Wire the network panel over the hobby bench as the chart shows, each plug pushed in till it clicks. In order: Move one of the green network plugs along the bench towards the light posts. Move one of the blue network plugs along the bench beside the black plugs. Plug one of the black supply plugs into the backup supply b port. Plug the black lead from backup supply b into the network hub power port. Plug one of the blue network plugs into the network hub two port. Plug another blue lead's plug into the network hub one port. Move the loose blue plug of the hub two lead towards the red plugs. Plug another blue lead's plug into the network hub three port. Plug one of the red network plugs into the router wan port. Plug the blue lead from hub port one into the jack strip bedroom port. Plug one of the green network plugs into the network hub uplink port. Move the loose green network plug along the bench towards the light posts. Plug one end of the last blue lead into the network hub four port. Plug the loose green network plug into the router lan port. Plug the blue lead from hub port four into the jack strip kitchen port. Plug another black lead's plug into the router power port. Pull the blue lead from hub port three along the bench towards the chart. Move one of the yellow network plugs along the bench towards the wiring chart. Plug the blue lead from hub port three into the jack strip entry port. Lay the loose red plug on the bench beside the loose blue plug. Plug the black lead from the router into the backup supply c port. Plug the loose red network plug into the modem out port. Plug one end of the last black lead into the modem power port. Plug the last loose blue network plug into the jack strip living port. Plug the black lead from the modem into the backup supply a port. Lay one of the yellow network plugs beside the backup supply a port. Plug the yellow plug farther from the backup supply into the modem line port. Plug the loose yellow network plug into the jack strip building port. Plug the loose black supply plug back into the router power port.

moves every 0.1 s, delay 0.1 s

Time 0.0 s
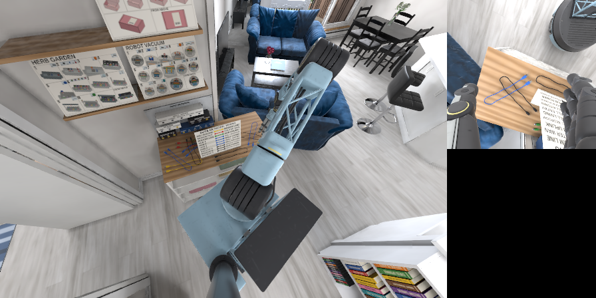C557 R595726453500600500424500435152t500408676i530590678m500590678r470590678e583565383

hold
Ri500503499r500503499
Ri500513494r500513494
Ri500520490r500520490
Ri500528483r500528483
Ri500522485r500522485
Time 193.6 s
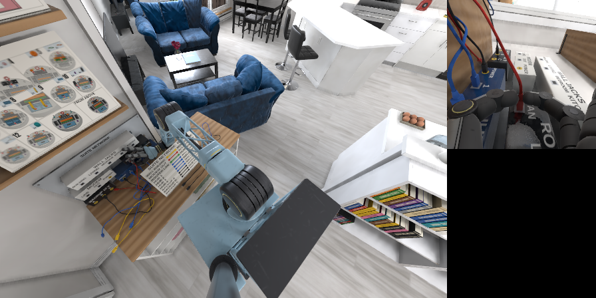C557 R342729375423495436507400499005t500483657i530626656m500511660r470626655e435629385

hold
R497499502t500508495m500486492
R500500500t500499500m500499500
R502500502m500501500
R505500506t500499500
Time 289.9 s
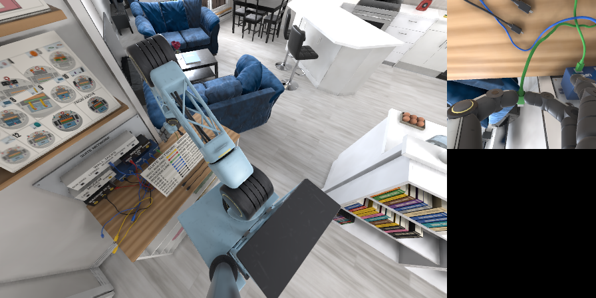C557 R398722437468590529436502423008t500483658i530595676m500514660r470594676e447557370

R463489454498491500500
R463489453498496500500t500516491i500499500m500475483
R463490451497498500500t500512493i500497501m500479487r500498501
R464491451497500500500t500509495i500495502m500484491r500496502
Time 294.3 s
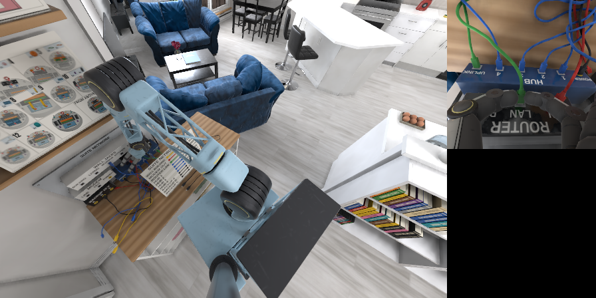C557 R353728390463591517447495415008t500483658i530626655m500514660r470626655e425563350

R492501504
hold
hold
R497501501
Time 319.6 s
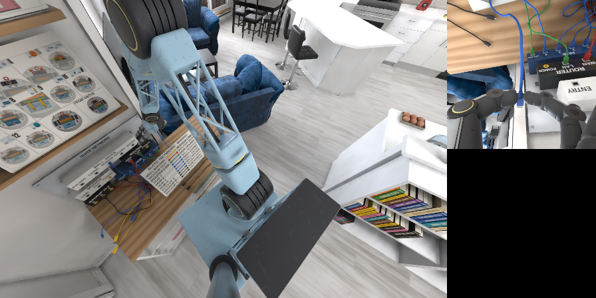C557 R388685404467590529427496431007t500482659i530626655m500513661r470603673e461526346

R461509445499488500500
R460510446498490500500
R460511448498492500500
R459513452499493499500
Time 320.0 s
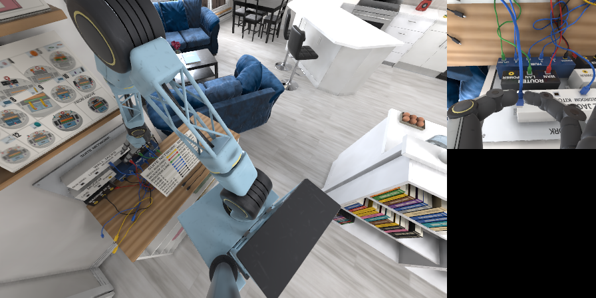C557 R370689381463590522439494421007t500482659i530626655m500513661r470603673e450529337

R457518459500495499500
R459524471e463523482
R467525488501499500500e467525489
R476522502
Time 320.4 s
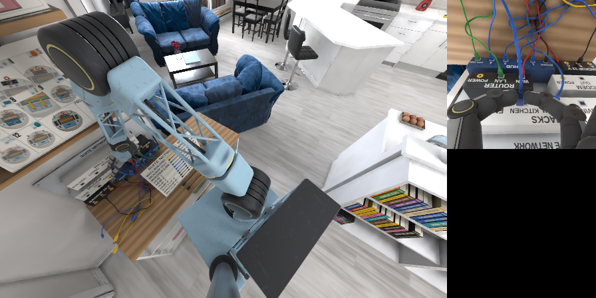C557 R353699368463591521443496418007t500482659i530626655m500513661r470603673e436538331

R485516508
R491510507
hold
R499500501
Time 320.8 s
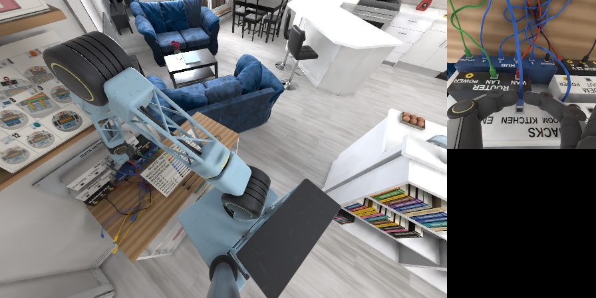C557 R348704370463591521443496418007t500482659i530626655m500513661r470603673e432544333

hold
R500500501501500500500
hold
R500499499
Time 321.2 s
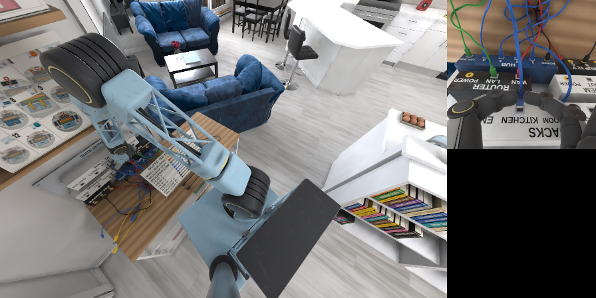C557 R348704370463590522443497418007t500482659i530626655m500513661r470603673e431544331

hold
hold
R500500501
R498500502499500500500
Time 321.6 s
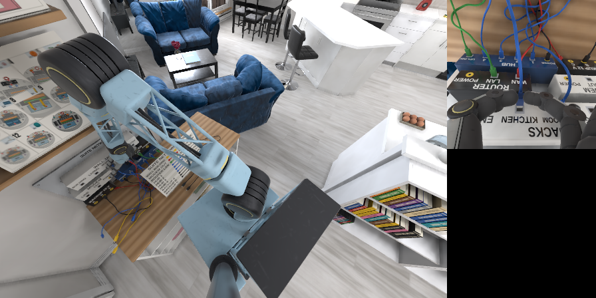C557 R348704371463590522443497418007t500482659i530626655m500513661r470603673e431544331

R496499504
R496499505499500500500
R496499503
R496499503
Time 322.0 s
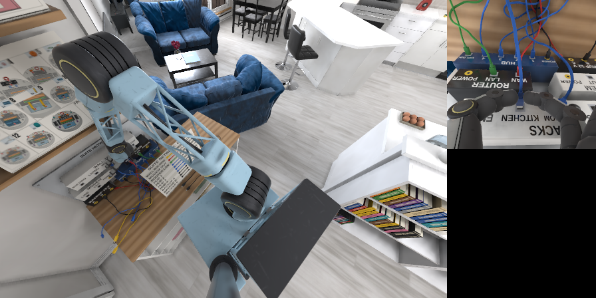C557 R346704372463591521443496418007t500482659i530626655m500513661r470603673e433545338

R496500503
R496500503499499501500
R496500503499497501500
R495499504499496501500
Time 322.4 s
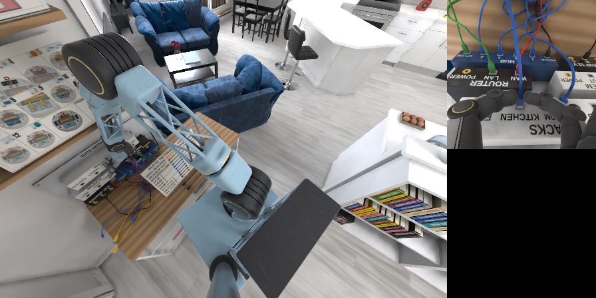C557 R345704373462591520444495417007t500483659i530626655m500513661r470603673e434546342

R494499505499497501500
R494500504499498500500
R493500504
R493501505r500506496
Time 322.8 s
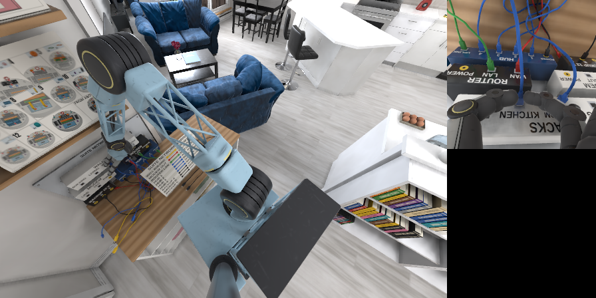C557 R343703374462591518447494415007t500483658i530626655m500513661r470603673e436548349

R492501505
R492500505r500506496
Rr500506496
hold
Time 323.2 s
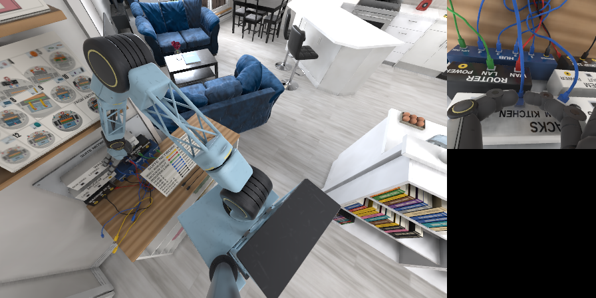C557 R342703375461591517448494415007t500483658i530626655m500513661r470604673e436548351

hold
R498500502t500506497m500490495r500502499
R502499499500500500500t500501499m500497499r500501499
R506497497500500500500t500499500m500501500r500501500
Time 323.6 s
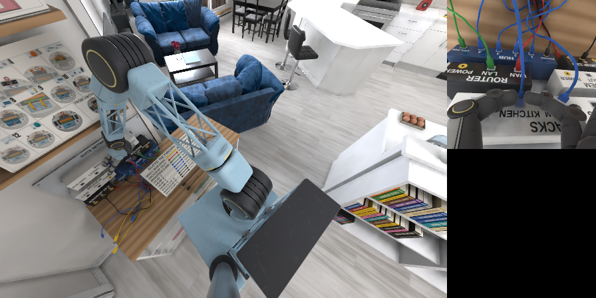C557 R343703374461591517448494415007t500483658i530626655m500513661r470604673e437547349

R509494495500501501500
R514492494t500498500r500499501
R516491492500501502500t500497500m500504500r500504497
R517492492500501502500t500496500i500499501m500505499r500508494
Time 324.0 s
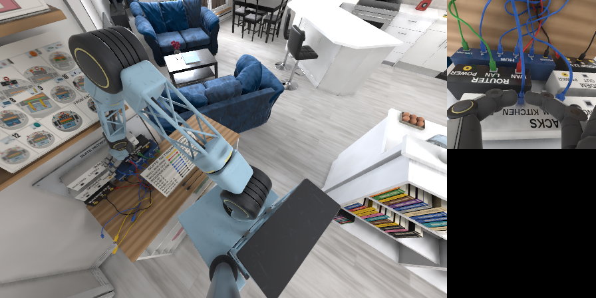C557 R348700372459590518448493415010t500481658i530626655m500515661r470604673e437542339

R517491492500501502500t500498500r500515489
R524490496501502501500m500502499r500515488
R531487500501503502500r500512491e503484463
R535485502501503502500r500507494e509483473
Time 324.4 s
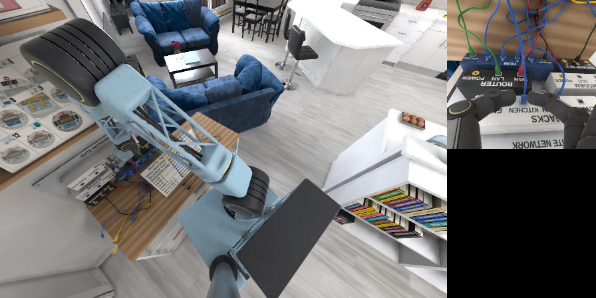C557 R359695370457588519446491416016t500479658i530625656m500519660r470621660e436535322

R539485514502503500500e515483490
R542484530502503498500e522483508
R540486543502502497500r500501499e523487519
R536489550503501496500e518493521
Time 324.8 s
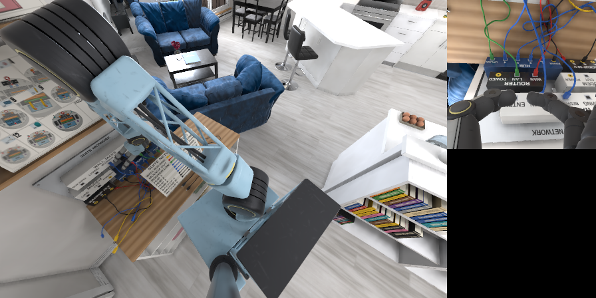C557 R376689381458588523443494418016t500479658i530625656m500519660r470624657e443528322

R532493553503500496500e510499520
R530497554502498497500e508503524
R532500557502497497500
R533503558502495498500
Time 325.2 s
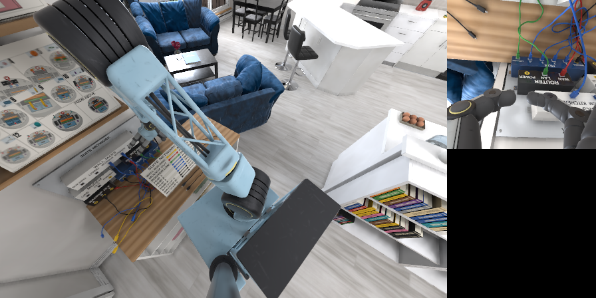C557 R390687405462589525445500417016t500479658i530625656m500519660r470625657e448528333

R532506557501493499500
R531509556501491499500
R532513555501488499500
R532518554500485500500
